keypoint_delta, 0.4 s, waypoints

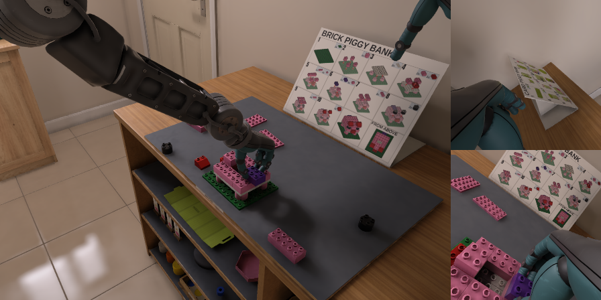R 60 533 668, 1 100 1, 80 -1 60, 26, tips 15 24 124, 24 65 125, 6 65 125, -10 42 56. L 313 207 515, 0 100 0, -60 0 80, 96, tips 15 12 123, 21 -106 124, 4 -106 125, -13 -107 122. Base. Camera 614, -1 58 82, 100 1 0

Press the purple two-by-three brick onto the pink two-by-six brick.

R500500501510500505490500491t500499500i500501500m500501500r500499500 L500500501 B500500500
